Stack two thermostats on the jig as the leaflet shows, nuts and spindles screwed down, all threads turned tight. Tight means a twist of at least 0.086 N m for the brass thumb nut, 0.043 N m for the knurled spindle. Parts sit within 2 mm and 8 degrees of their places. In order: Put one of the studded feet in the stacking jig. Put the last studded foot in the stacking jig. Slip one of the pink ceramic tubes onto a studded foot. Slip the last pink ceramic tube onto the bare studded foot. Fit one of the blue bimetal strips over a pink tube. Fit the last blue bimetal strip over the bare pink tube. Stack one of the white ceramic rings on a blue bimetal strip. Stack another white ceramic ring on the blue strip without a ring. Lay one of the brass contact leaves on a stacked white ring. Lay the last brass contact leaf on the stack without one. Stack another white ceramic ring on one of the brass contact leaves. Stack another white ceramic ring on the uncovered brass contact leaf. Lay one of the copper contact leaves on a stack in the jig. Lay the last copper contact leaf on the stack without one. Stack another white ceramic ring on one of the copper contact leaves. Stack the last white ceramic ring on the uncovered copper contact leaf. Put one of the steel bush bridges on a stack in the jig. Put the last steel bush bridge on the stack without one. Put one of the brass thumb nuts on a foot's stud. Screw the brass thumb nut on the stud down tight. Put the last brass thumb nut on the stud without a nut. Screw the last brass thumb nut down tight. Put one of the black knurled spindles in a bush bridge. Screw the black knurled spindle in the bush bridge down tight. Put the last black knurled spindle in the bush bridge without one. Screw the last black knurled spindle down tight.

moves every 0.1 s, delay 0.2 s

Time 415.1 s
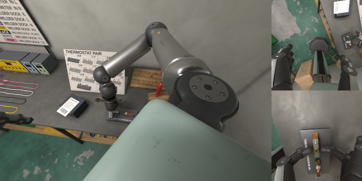C552 R466659330499600500511500599019t500480629i523603629m500517630r477598633e521555367 L415569264501600499561500579126t500576645i523426647m500426647r477426647e402486190 E448552

R502472501501504500500t500502499i500498502m500497499r500503497
R506465506500516500500t500503499i500496504m500496499r500499500e510474500
R511462512500529500500t500500501i500504497m500501501r500504496e517465500
R515469518500540500500i500504496r500506495e523471499
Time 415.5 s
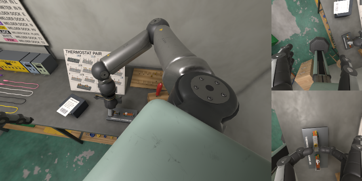C552 R467651330499600501514499599016t500482628i523600632m500515630r477599633e523552367 L415569264501600499561500579126t500576645i523426647m500426647r477426647e402486190 E448552

R518482520499546500500t500499501r500509492e527488499
R519491522499549500500r500504496e528499499
R518496521500548500500r500503498
R519498521500548499500i500503498r500503497
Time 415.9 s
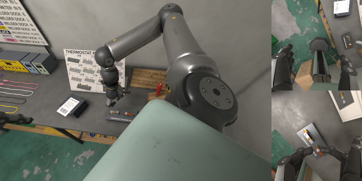C552 R472639338499600501564499577015t500482629i523600631m500515630r477600631e533541368 L415569264501600499561500579126t500576645i523426647m500426647r477426647e402486190 E448552

R519498521500550500500r500503498
R520499520500549500500i500503497
R520499520500549500500e524503496
R521499520500550500500
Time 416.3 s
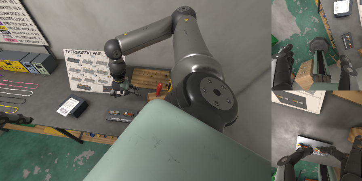C552 R480638347501600501599499514016t500482629i523601631m500516630r477603629e546543366 L415569264501600499561500579126t500576645i523426647m500426647r477426647e402486189 E448552

R520499519500549500500
R521500518500548500500
R521499518500549500500
R522499518499549500500
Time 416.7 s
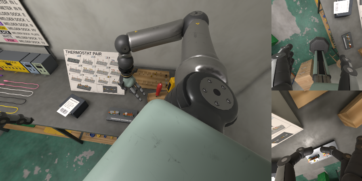C552 R489638356501600500582499443016t500482629i523603629m500516630r477602630e557546364 L415570264501600499561500579126t500576645i523426647m500426647r477426647e402486190 E448552

R522499518499549500500
R522499518500549500500
R522498517500548500500
R523498516500548501500
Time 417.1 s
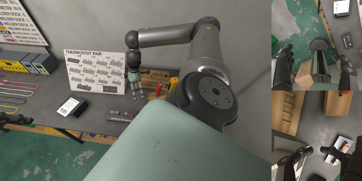C552 R498638365501600498521498402016t500482629i523603629m500516630r477602630e567549360 L415570264501600499561500579126t500576645i523426647m500426647r477426647e401486190 E448552

R523499516500549501500
R523499516500550501500
R523499515500548500500
R523499515500548500500
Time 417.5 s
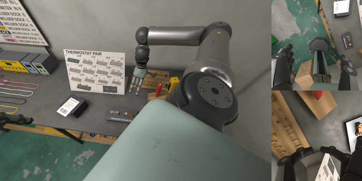C552 R508638373499600498449498414016t500482629i523603629m500516630r477602630e577551355 L415570264501600499561500579126t500576645i523426647m500426647r477426647e401486190 E448552

R524499515500549501500
R525499515500548501500
R529499516500545501500
R540498522500527501500
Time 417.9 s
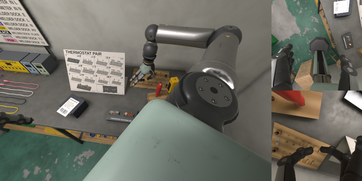C552 R518638380497600499404497471016t500482629i523603629m500516630r477602630e584553350 L415570264501600499561500579126t500576645i523426647m500426647r477426647e401486189 E448552

R553499529500509500500
R559502530e516494486
R560507528e511486489 Le500501502
R554520523e504485495
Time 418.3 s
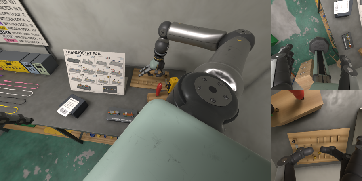C552 R535638391496600500401496513016t500482629i523603629m500516630r477602630e591554344 L415570264501600499561500579126t500576645i523426647m500426647r477426647e401486190 E448552

R542532518
R529539512
R514539505
R506533501
